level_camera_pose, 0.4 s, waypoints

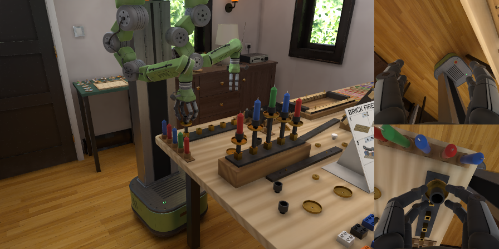R -13 483 1203, 0 100 1, -71 -1 70, 34, tips 18 -25 146, 18 25 146, -18 25 147, -18 -25 147. L 295 471 1722, 0 100 0, -13 0 -99, 126, tips 18 74 147, 18 -74 147, -18 -74 147, -18 74 147. Base. Camera 599, -1 40 92, 100 2 0
R497621551500600501429499570034t500500500i500500500m500500500r500500500 L574618680500600500487500401126t500500500i500500500m500500500r500500500 B500500500

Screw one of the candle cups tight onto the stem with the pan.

R497621551500600501402501482034
